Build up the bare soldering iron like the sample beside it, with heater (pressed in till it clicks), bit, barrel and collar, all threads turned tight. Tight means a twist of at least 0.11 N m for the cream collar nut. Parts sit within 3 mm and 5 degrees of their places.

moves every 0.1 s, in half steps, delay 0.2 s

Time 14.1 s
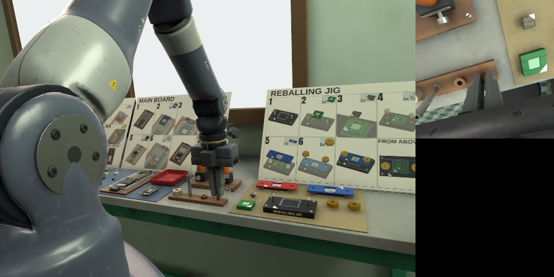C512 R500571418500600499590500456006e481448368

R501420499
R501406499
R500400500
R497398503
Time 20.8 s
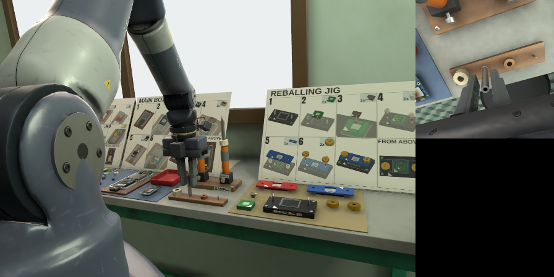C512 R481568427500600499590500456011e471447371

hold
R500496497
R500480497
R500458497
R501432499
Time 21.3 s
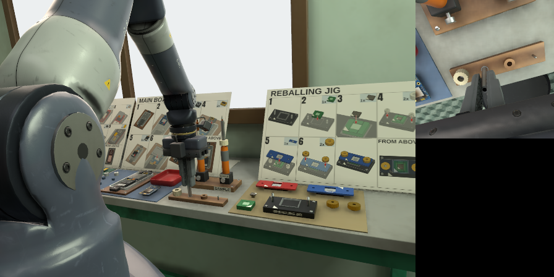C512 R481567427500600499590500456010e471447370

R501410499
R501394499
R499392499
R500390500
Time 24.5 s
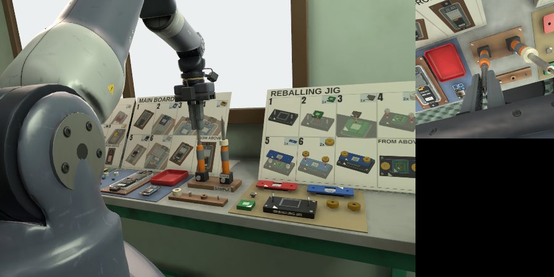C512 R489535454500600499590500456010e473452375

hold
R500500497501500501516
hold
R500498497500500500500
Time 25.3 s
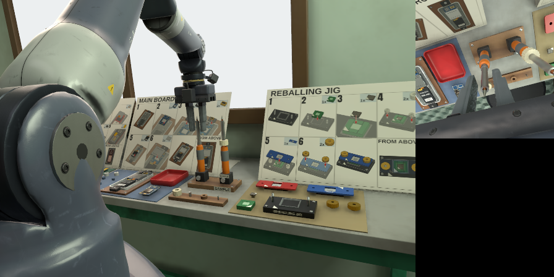C512 R489536454500600500590500456026e473452375

R466500443
R454514431
R448536431
R448558439
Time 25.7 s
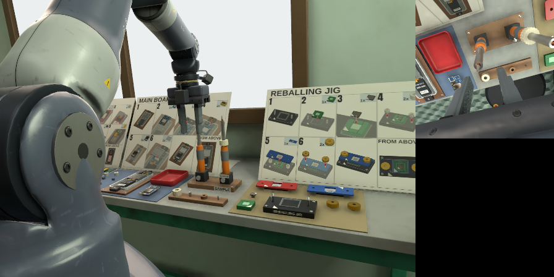C512 R483537445500600500590500456039e471446370

R458580452500500500500
R469590466
R483592480
R494584491
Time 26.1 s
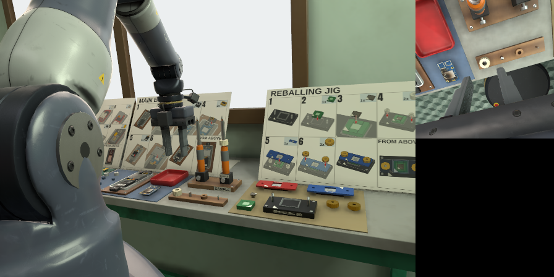C512 R473554433500600500590500456039e465443367

R500564497
R500542497
R500518497
R500504497
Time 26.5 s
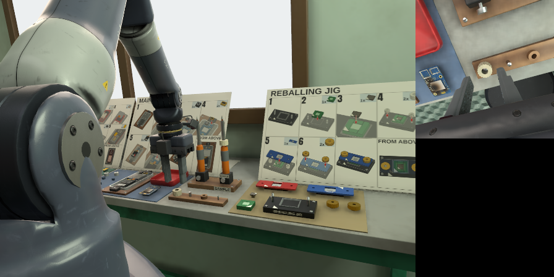C512 R472567432500600499590500456039e466448372

hold
hold
R501510499
R501522499
R501526499
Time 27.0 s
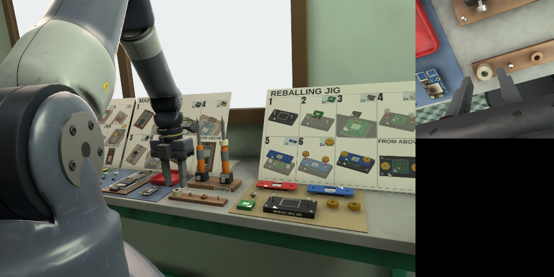C512 R472569432500600500590500456039e466450374

R499520499
R500510497
R500502497
hold
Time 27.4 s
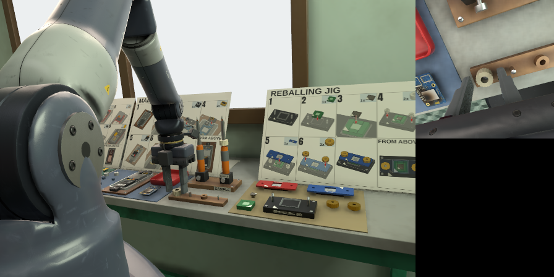C512 R472574432500600500590500456039e466453376

R500498500500500500462
hold
R500498497
hold
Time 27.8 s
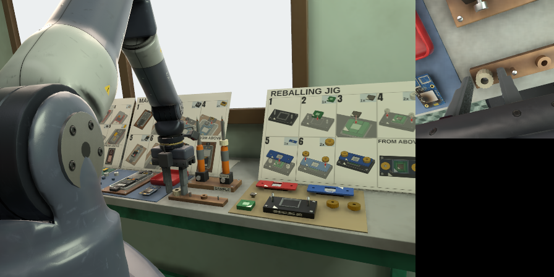C512 R472574432500600500590500456031e466453377

hold
hold
R501496499
R501480499
R500458500
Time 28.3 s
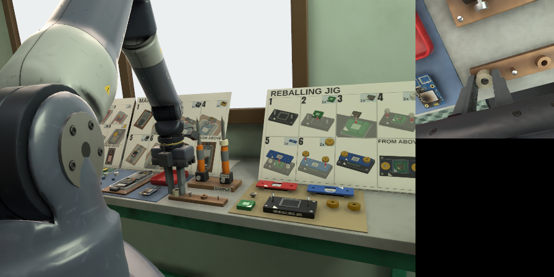C512 R472574432500600500590500456024e466453376

R499432499
R500410497
R500396497
R501392499
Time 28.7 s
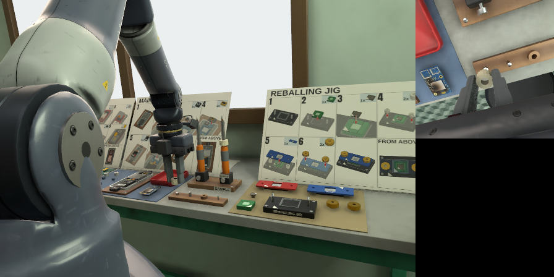C512 R472561432500600500590500456024e465446370

R501390501
R504392504
R513396516
R525402531
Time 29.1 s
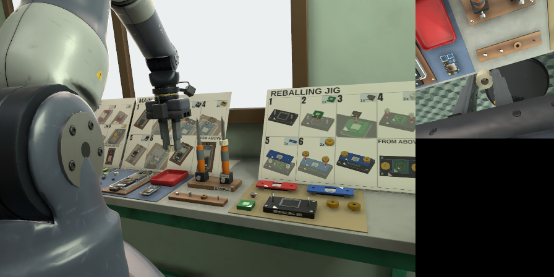C512 R472537432500600500590500456024e465437360

R542422551
R554446565
R559472574
R555494569
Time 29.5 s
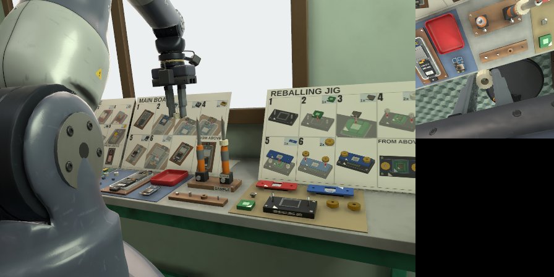C512 R480520443500600499590500456024e468440363

R539514548
R520524523
R506516506
R501504499
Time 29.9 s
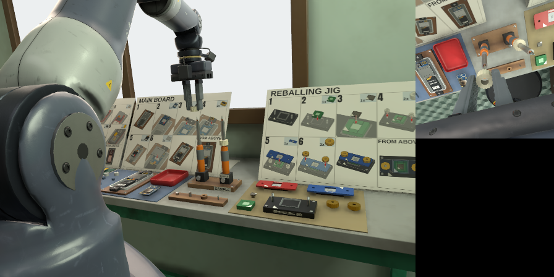C512 R489522454500600499590500456024e472449372

R500500497
hold
hold
hold
R501504499
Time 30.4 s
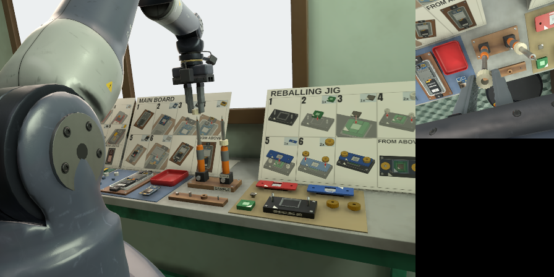C512 R489522454500600500590500456024e472450373

R501510499
R500516497
R500520497
R500522497
R500522497
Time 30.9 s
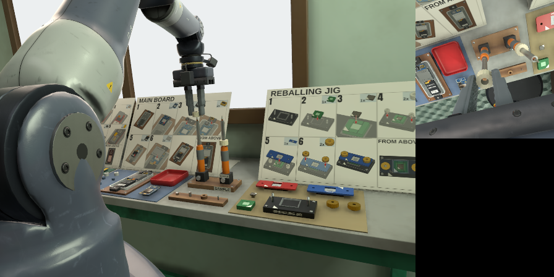C512 R489525454500600500590500456024e472450373

R500514497
R500508497
R500504497
R500504497
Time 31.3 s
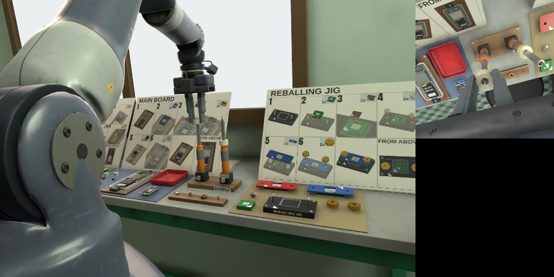C512 R489530454500600499590500456024e473451374

R500504497
R500504497
hold
hold
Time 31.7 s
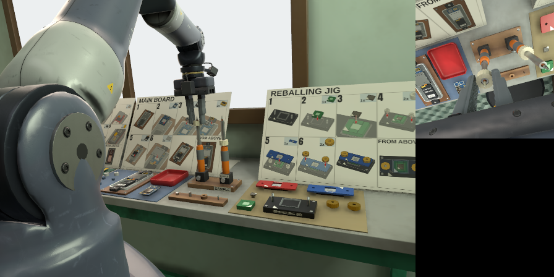C512 R489531454500600500590500456024e473451374

hold
R500512497500492500500
R499526499500484500500
R499538499500478500500
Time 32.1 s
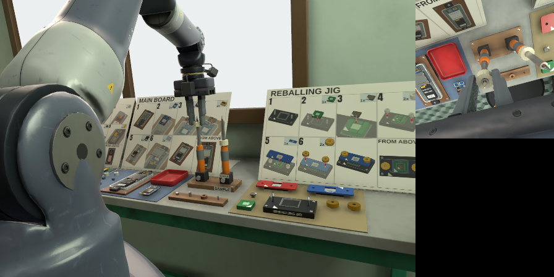C512 R489532454500600500591500458024e473452374

R500538497501476501500
R500536497503478500500
R500530497501482499500
R500520497500488500500
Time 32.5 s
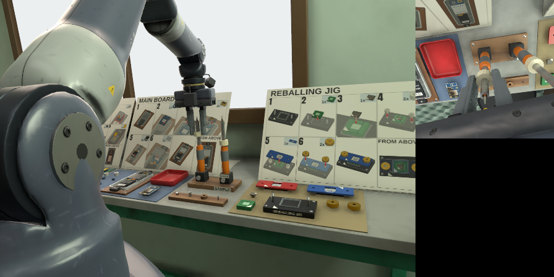C512 R489541454500600500596500474024e473454376

R500510497500502500500
R500502497500546500500
R500502497500588500500
R500502497500608500500
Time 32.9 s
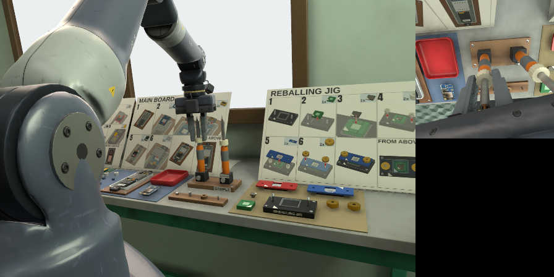C512 R489543454500600500594500466024e473454377

R500502497500612500500
R500502497500614500500
R500500497500614500500
R501500499500614500500
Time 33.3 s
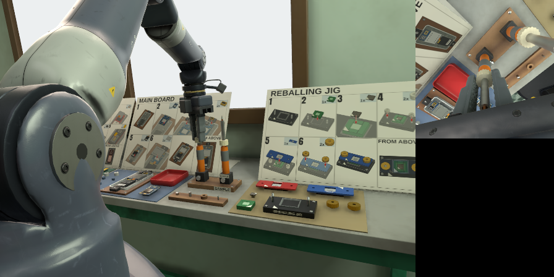C512 R489543454500600500549500413024e473455377

R501500499501612499500
R501500499501612499500
R500500497500614500500
R500500497500614500500
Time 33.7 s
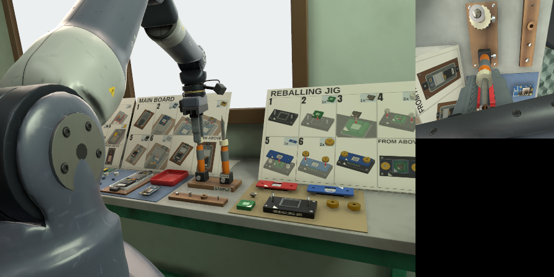C512 R489543454500600500459500409024e473455377

R500500497501614499500
R500500497501610499500
R500500497500604500500
R500500497500564500500
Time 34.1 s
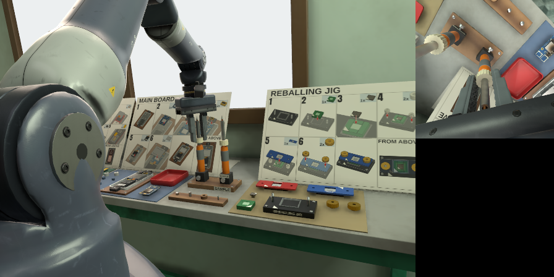C512 R489544454500600500405500470024e473454377

R500500497501524499500
hold
hold
R500500497500498500510
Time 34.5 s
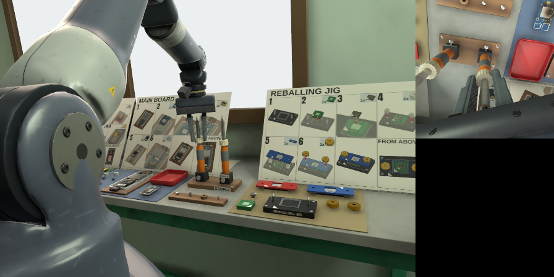C512 R489544454500600500400500499024e473454377

R500500497499498499507
hold
hold
R501496499501492501500
